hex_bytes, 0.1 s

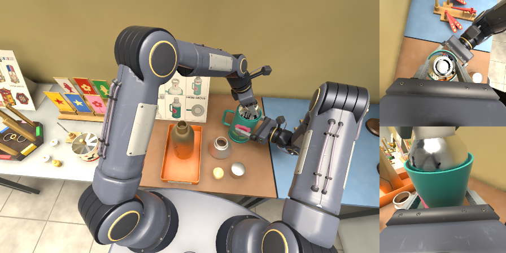R 248 693 454, -73 27 63, 65 0 76, 103. L 246 571 456, 52 86 1, 1 0 -100, 64. Base. Head 13 58. Camera 798, 0 85 53, 100 0 0

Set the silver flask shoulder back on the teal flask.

8008008008008008002688378017AC80080080056C800800800800800
